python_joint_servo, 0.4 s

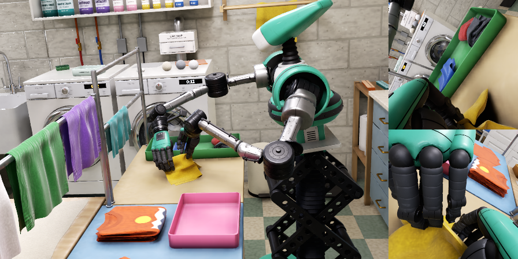R joints 91 3 -97 50 128 -61 -50, 524 122 44, -21 5 -98, 4 100 4, 40, tips 15 19 124, 21 74 125, 4 73 126, -12 74 122, -28 76 109. L joints 36 53 -29 117 90 -66 -61, 456 124 89, 34 -17 -92, 9 98 -15, 0, tips 16 -34 126, 23 -49 125, 4 -49 126, -13 -47 122, -28 -49 109. Torso joints 256. Base. Camera 330 1751 675, 6 -96 -29, -100 -4 -8
right.servo_j([1.582, 0.059, -1.695, 0.877, 2.241, -1.061, -0.875])
right.gripper.move(0.040)
right.move_thumb(0.015, 0.019, 0.124)
right.move_index(0.021, 0.074, 0.125)
right.move_middle(0.004, 0.073, 0.126)
right.move_ring(-0.012, 0.074, 0.122)
right.move_little(-0.028, 0.076, 0.109)
left.servo_j([0.630, 0.930, -0.506, 2.039, 1.575, -1.154, -1.067])
left.gripper.move(0.000)
left.move_thumb(0.016, -0.034, 0.126)
left.move_index(0.023, -0.049, 0.125)
left.move_middle(0.004, -0.049, 0.126)
left.move_ring(-0.013, -0.047, 0.122)
left.move_little(-0.028, -0.049, 0.109)
torso.move(0.256)
base.move(0.000, 0.000, 0.000)

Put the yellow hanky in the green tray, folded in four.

right.gripper.move(0.026)
right.move_thumb(0.015, 0.025, 0.124)
right.move_index(0.021, 0.067, 0.125)
right.move_middle(0.004, 0.064, 0.126)
right.move_ring(-0.012, 0.063, 0.122)
right.move_little(-0.028, 0.068, 0.109)
left.move_thumb(0.017, -0.062, 0.115)
left.move_index(0.020, -0.037, 0.121)
left.move_middle(0.005, -0.040, 0.122)
